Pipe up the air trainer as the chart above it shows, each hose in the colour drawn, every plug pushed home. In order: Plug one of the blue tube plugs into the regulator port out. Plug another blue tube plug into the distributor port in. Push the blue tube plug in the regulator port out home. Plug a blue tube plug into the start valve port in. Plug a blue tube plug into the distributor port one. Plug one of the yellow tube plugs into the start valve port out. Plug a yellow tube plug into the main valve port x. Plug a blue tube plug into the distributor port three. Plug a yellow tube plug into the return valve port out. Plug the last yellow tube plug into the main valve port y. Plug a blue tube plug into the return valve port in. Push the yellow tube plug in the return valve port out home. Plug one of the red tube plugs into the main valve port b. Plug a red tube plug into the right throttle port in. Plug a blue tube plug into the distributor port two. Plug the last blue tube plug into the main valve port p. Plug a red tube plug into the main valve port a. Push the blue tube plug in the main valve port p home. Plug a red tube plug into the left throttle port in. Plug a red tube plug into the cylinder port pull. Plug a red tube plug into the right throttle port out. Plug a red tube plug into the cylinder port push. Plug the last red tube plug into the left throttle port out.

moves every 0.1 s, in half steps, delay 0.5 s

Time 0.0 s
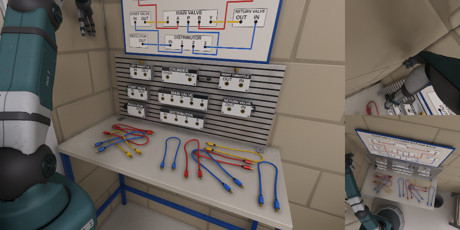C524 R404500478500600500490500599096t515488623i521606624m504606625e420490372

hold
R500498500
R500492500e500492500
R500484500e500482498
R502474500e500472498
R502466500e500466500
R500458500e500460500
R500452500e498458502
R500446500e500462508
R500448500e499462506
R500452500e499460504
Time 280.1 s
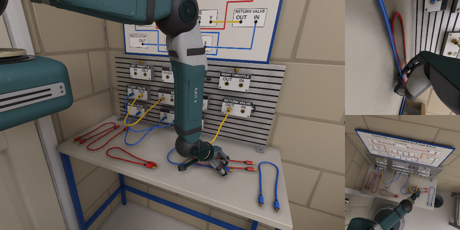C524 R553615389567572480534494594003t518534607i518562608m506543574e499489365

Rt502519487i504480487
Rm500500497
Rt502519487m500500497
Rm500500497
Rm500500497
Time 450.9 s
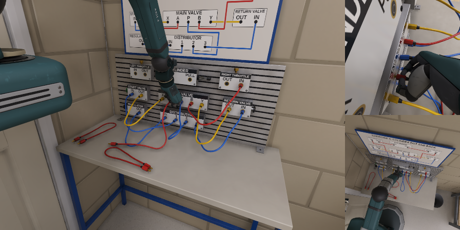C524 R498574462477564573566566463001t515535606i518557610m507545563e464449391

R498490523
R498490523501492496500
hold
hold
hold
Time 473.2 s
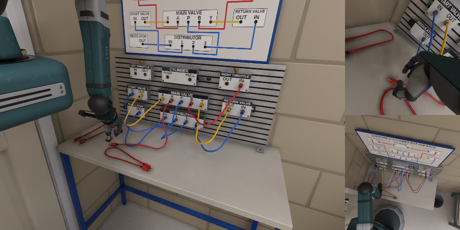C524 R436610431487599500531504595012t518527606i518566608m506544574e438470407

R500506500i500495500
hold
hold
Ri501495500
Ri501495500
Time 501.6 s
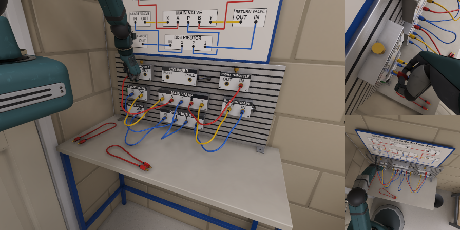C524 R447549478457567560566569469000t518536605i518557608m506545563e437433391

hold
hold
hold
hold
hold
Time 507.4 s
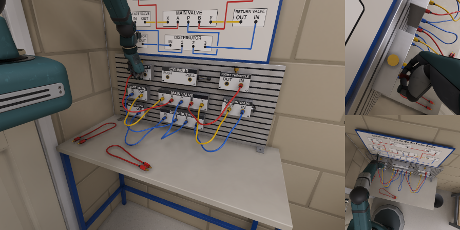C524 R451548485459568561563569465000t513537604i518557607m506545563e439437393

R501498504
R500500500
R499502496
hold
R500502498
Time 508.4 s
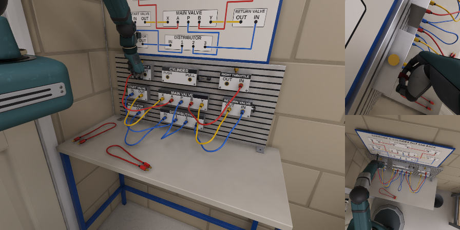C524 R451548485459568561564569466000t515536605i519557608m506545563e439437393

R504492489t501497502i500503500
R508484478500502500500t501500499i500500499
R504478460t500498500i500501499
R498478447t499495499i499506500m500500501
R490482439t501494500i499508500m500499505
R486486442t501495501i499506500m500498507
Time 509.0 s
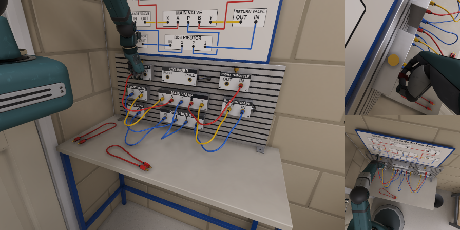C524 R451548484459568561564569465002t515535605i519559608m506545563e439436393

R490492461t502498501m500498508
Rm500500506
R500500500m500501504
hold
R501498496500498500500t500497500i500503500
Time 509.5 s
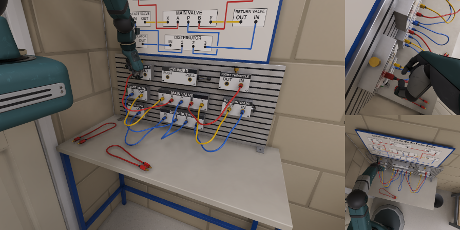C524 R451543474460568561563569465009t515530605i518564608m506544564e438428386

R501498473501484494500m500500501
R500498451502470489500t499494500i499505500
R500498437502464487500
R499496433501464485500t499495500i499505500
R499498435499462486500
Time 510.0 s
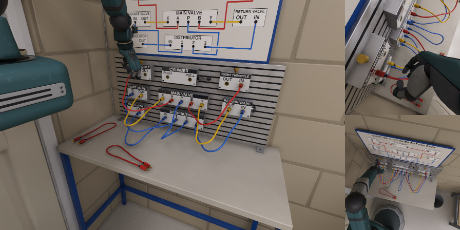C524 R450542469459568561563569465012t517527606i518567608m506544573e437425383

R499498435499462486500t500497501i499506500
R497498435499464486500t500496501
R497498435501464485500t499495502i499505502
R498500437501464484500t499495503i499503503
R498502439499464484500t499496503i499504505
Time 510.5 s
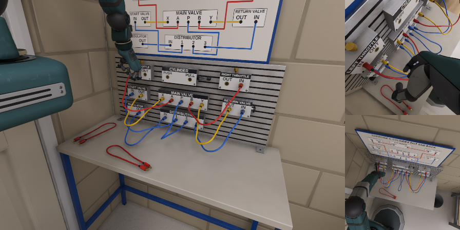C524 R449542455451572550577562485023t516520606i516573608m506543574e438418375

R501506443499464484500t500497504i500503504
R502512447499464484500t500496505i500503505
R502518451499464484500
R503522455498464482500t500497504i500502504
R504528458500464482500t500499502
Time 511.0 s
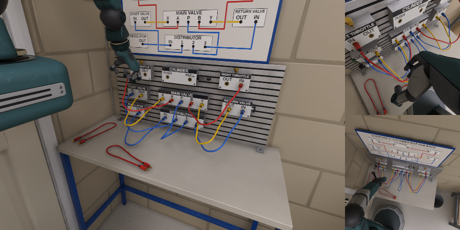C524 R449542437448579533585551513032t515514609i515580610m506543574e438412367

R506534460500466482500t500499502i500502502
R507540464500466482500t500499502i500501501
R510542467500466482500t500499502i500501501
R510544469498466480500
R508546470498466480500t500499502i500501502
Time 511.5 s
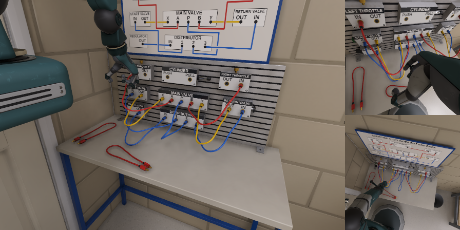C524 R449546424453587516583537541040t515509615i515585617m506543574e439411365

R508546470500466480500
R509546472500468480500
R508546470498468480500
R508546470498468478500t500499501i500500501
R508546470498466478500
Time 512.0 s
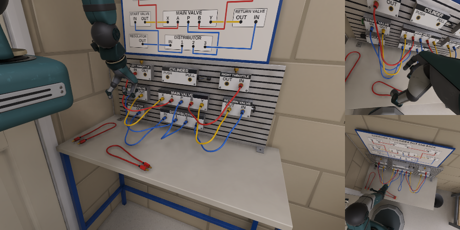C524 R452556415464593504573525563042t516508618i515586619m506543574e443415371

R508546470498468478500t500499502i500501502
R508546470498468478500
R508546470497468476500t500499502
R506546470497468476500t500499501
R506546470497468476500t500499501i500501501
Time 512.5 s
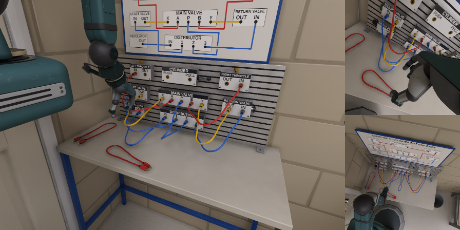C524 R455570406485599494552513584044t515507620i515587621m506543574e450427382

R508548470495470476500
R508552470495470476500
R507564476496476480500
R507574484497484486500
R507578493
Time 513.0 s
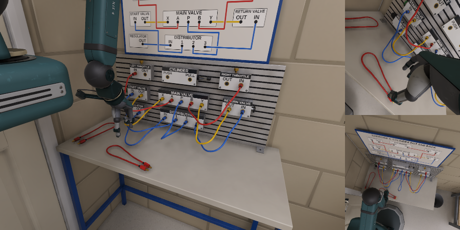C524 R457580399506599491530507595046t515505622i515588622m506543574e455439389

R505572497
R504544499
R502516500
hold
hold
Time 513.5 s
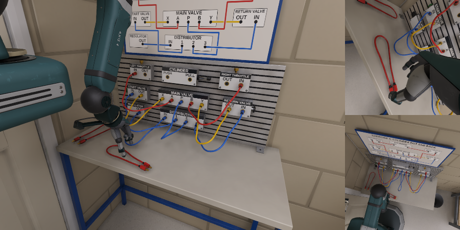C524 R460598392527596491508507599047t515505623i515589623m506543574e462464398

R500512500
R500526500
R500532502
R501528506
R505518515
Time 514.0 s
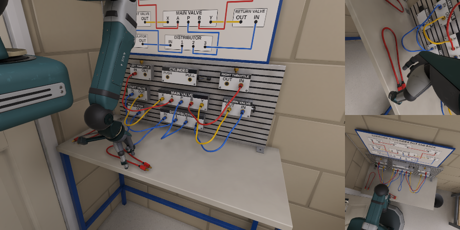C524 R461606392527596491508507599047t515505623i515589623m506543574e463471399

R509508525
R513500532
R513498532
R512496528
R511488524
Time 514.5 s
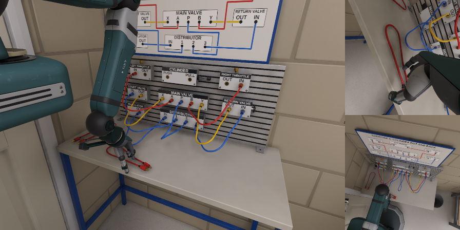C524 R461612393527596491508507599047t515505623i515589623m506543574e463477399

R508472511
R508462498500502500500t500502498i500496495
R520472498502510502500t501508492i501488484
R535490503505518503500t500511484i501489485
R542500506507520505500t501511486i502491490
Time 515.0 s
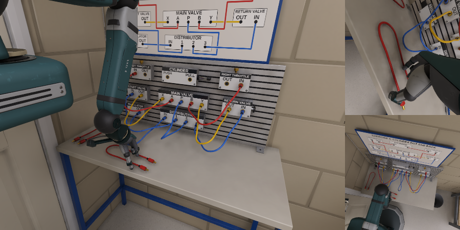C524 R464612401527596491508507599046t515505623i515589623m506543574e463473399

R544502506507520505500t500509491i501491497
R544502506507520505500t501509497i501494499
R544502504505520505500t500505499i500495500
R544500506507520505500i500496500
R542500504507518503500
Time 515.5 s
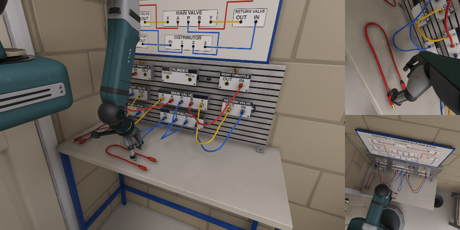C524 R469606402524597491517505598031t516514612i516577609m506543574e467467396

R527500503504512501500
Rt501503500i500499500
R502500500500500500500
hold
Rt500502499i501496499m500500499
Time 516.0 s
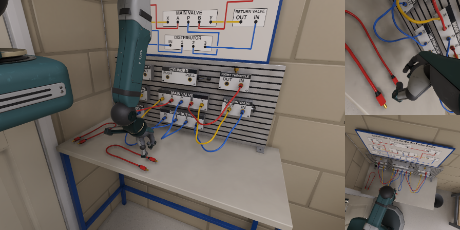C524 R480607404519598493534500594017t516523606i517568608m506543574e474467392

Rt500501500i500499500m500500501
R498504500t500503499i500496499m500500499
R496520501498496498500t500500501i499502501m500500501
R496538501497492496500i500502500
R496542501497492496500
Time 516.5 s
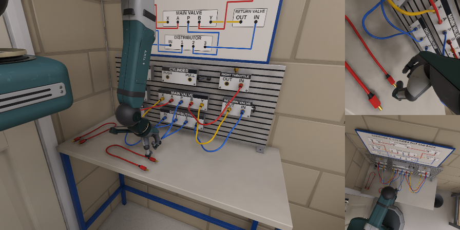C524 R482607404518598493537500593014t517526606i517567608m506543574e474468391

R496536501497494496500
R498528500
R498520500
R500510500
hold
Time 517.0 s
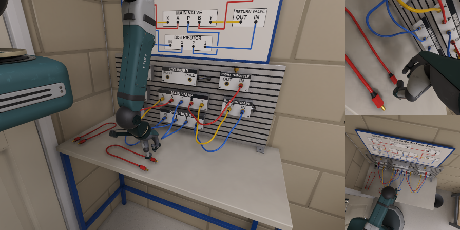C524 R482612404520598492534501594012t517527606i517566608m506543574e474474392

R500502500t500505500i500496501
hold
R500502500500500500500i500496501
Ri501496501
R500502498i500496501
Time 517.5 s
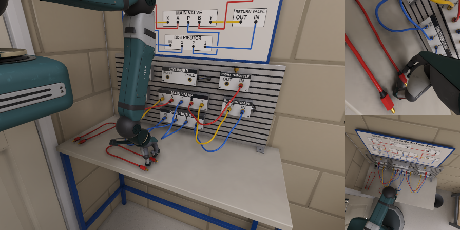C524 R482617404521597492532501595013t517527607i518567607m506543575e474478393

Rt500501500i500495501
Rt501503499i499500500
Rt501503498i501497498m500500499
Rt501510494i502490494m500500497
Rt502516490i504483490
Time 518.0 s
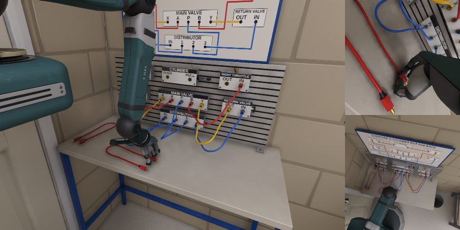C524 R482617404521597492532500595005t517532607i518562607m506543575e474478393

Rt502518490i503483490m500500497
Rt503518490i504482490m500500497
Rt502517491i503483491m500500497
Ri503483490m500500497
Rt502518489i503482489m500500497
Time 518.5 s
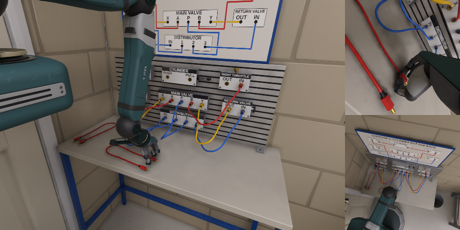C524 R481618404521597492532501595002t518534605i518559606m506543573e474478393

R500500500i503482489m500500497
R500492502498496498500m500500497
R499484504495492497500
R499486515491482494500t502515491i503485490m500500497
R497494525488474490500t502510494i502488493
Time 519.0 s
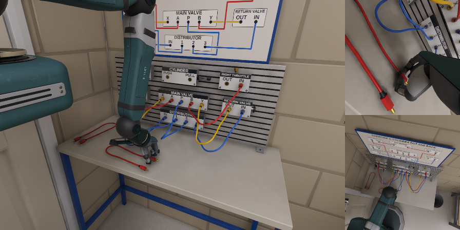C524 R482617404521597492532501595001t518535606i519558607m506543568e474478393

R496498533485468489500t501507496i501492495m500501498
R497496535485468489500
R496496533485468489500m500502499
R496498531485468489500
R498496529485468489500
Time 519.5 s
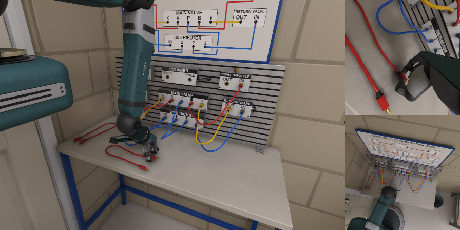C524 R482615406525596490524504597001t517535606i518558607m506544564e472475394

R497490527485468489500
R500484520485468489500
R501480514484468489500
R504472507484468489500
R504466501485468487500
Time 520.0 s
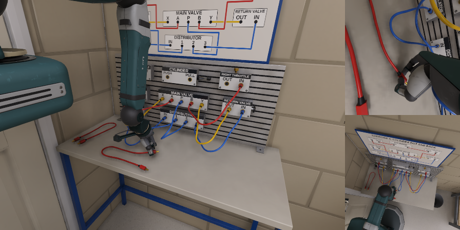C524 R481614414539591486496516599002t518534606i518558607m506546562e467472397

R505462497485468487500
R507462495484468489500
R509460494484468489500
R509460494485468489500
R509460494485468489500
